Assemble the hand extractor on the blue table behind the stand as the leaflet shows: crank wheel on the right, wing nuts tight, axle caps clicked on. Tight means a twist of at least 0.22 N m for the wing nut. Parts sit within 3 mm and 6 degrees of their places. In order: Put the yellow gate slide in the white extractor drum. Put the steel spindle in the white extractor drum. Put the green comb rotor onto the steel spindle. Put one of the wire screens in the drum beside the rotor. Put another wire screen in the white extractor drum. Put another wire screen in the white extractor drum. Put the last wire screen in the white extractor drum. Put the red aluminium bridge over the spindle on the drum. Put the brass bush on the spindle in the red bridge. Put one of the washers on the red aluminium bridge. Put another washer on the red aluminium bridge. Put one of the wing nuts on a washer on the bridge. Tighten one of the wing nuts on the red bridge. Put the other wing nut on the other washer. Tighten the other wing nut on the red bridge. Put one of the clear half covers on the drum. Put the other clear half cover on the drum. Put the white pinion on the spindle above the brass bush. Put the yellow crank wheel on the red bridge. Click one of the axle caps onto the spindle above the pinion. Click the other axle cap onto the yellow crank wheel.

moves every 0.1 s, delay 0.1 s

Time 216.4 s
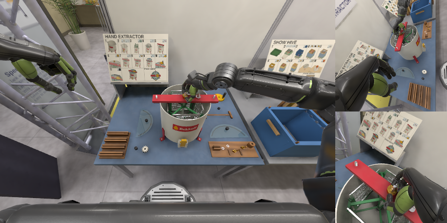C550 R520595352468595495475497597012t518528607i518564608m506545563r490543556l478542551e610548292 L425551316500600500423500436014t515468624i523438625m506438625r490460566l478461560e368544253

R502500499
hold
R502500500
R501500500
R500500500
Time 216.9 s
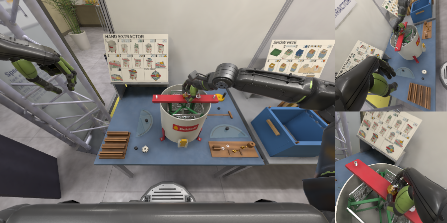C550 R521595352468595495475497597012t518528607i518564608m506545563r490543556l478542551e610548292 L425551316500600500423500436014t515468624i523438625m506438625r490460566l478461560e368544253

hold
R499499499
R499499497
R500499497
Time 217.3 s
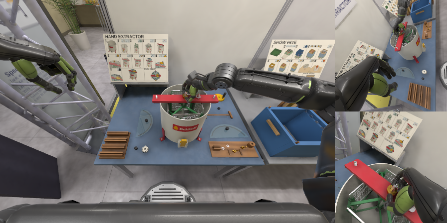C550 R520596352468595495475497597012t518528607i518564608m506545563r490543556l478542551e609548293 L425551316500600500423500436014t515468624i523438625m506438625r490460566l478461560e368544253

R501499497
R502500498
R502500499
R502500500
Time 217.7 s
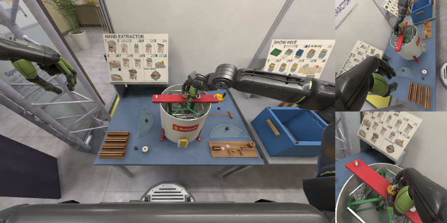C550 R520596351468595495475497597012t517528607i518564608m506545563r490543556l478542551e610549292 L425551316500600500423500436014t515468624i523438625m506438625r490460566l478461560e368544252

R501500500
hold
hold
R500499499
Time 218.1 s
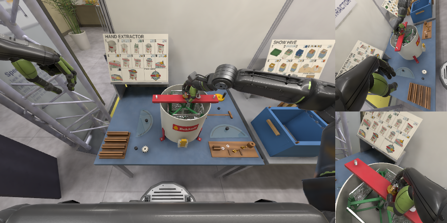C550 R520596352468595495475497597012t518528607i518564608m506545563r490543556l478542551e610549292 L425551316500600500423500436014t515468624i523438625m506438625r490460566l478461560e368544253

Rt499503499i501494498
Rt500501499i501497499
Rt500499500i500501500
Rt500497500i500503499
